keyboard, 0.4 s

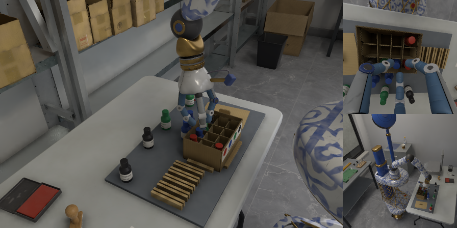R 66 473 618, 15 97 -20, -81 0 -58, 28, tips 0 -23 147, 19 11 146, -19 11 146. Base. Camera 1147, -1 59 81, 100 3 0

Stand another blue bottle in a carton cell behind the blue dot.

> a29 f7 w42 i4 e4 l4
